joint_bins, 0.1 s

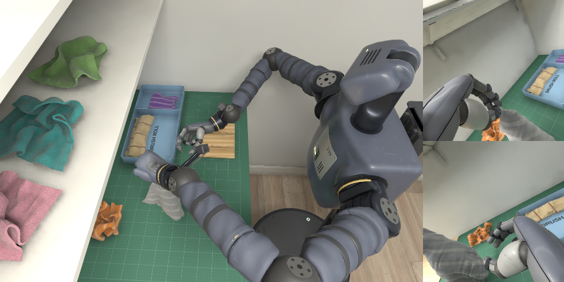R joints 59 62 -85 119 -13 -27 164, 552 -117 964, 32 89 -34, 94 -34 0, 23, tips 15 28 124, 23 66 125, 6 66 125, -10 40 66, -21 39 60. L joints 123 38 -123 100 85 -20 45, 620 64 1104, 20 -33 -92, -81 48 -35, 0, tips 16 -44 122, 24 -55 124, 6 -54 124, -10 -43 56, -22 -42 51. Torso joints 676. Base. Camera 427 546 1840, 3 -63 -78, -100 -5 0

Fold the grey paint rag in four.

128 128 128 128 128 128 128 63 128 128 128 128 128 128 128 128 128 128 128 128 128 128 128 131 127 130 132 114 119 149 0 128 128 128 128 128 128 128 128 128 128 128 128 128 128 128 128 128 128 128
